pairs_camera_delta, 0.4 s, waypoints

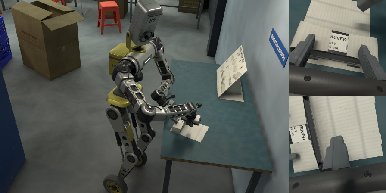R 292 176 1825, 16 51 85, 88 31 -36, 0. L 221 141 1898, 70 72 3, -47 49 -73, 76. Base. Camera 1257, 5 -81 -58

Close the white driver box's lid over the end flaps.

R: position x=+87 y=+23 z=+7 rotation rx=-5.4 ry=-1.5 rz=+2.3 grip=+1 | L: position x=+0 y=+2 z=+1 rotation rx=+0.2 ry=-0.1 rz=+0.2 | base forward=+0 left=+0 turn_left=+0.0
